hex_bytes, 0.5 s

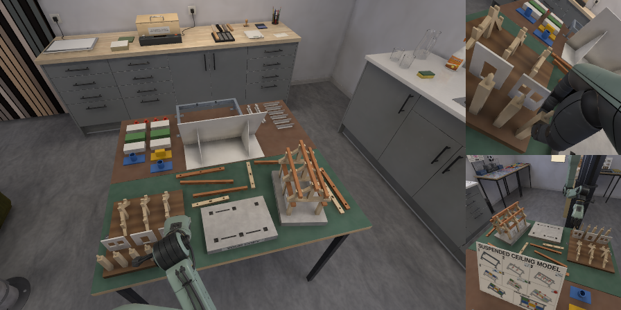R -192 780 340, 0 100 1, -18 -1 98, 1, tips 20 41 148, 22 71 150, 8 52 87, -14 49 77. Base. Head 44 45. Camera 863, 0 71 70, 100 0 0

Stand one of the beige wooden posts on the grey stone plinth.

7C2821680800800800FFF7FE8257F17FE7EB7F88018087BF8008077CE800800800800800
